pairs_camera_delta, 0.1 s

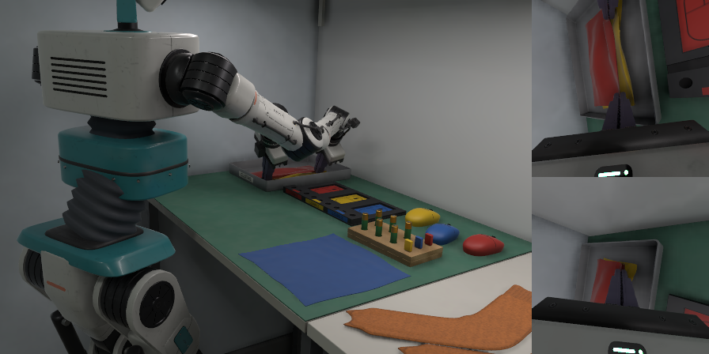R 172 -27 1749, -11 54 84, 38 80 -46, 2. L 4 -3 1652, -7 61 79, 42 74 -53, 3. Base. Camera 474, 2 -96 -27

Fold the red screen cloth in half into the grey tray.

R: position x=+2 y=+1 z=-1 rotation rx=-0.6 ry=+0.2 rz=-0.9 grip=-2 | L: position x=+1 y=+2 z=-1 rotation rx=-0.5 ry=+0.0 rz=+0.1 grip=+3
